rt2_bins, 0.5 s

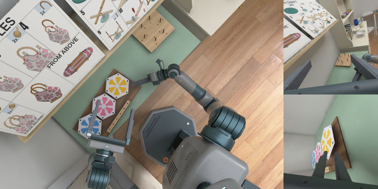R 491 -208 58, 61 68 -41, -27 -30 -91, 23. L 465 -63 479, 35 -89 -29, -92 -27 -27, 128. Camera 382 -136 1201, 3 -4 -100, -84 -54 -1

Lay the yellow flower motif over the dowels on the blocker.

0 148 150 115 128 128 128 210 128 128 128 128 128 128 0
